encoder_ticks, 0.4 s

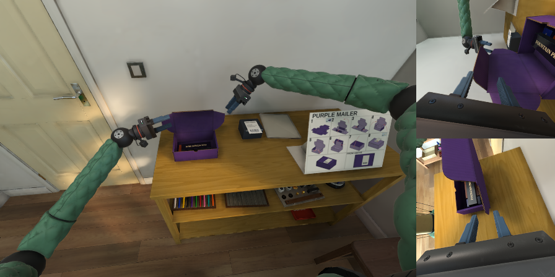R joints 90 51 -95 94 119 -62 -54, 838 -207 1016, -1 59 -81, 100 -3 -4, 35. L joints 24 36 -26 109 116 -38 11, 766 102 1016, 34 -94 9, 30 2 -95, 53. Torso joints 697. Camera 146 -12 1462, 73 -9 -68, -12 -99 0
3066,2626,967,3113,3398,1342,1437,35,2317,2454,1752,3287,3362,1612,2170,53,697

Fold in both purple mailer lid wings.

3066,2626,967,3113,3398,1342,1437,35,2410,2515,1723,3248,3316,1441,2069,47,697
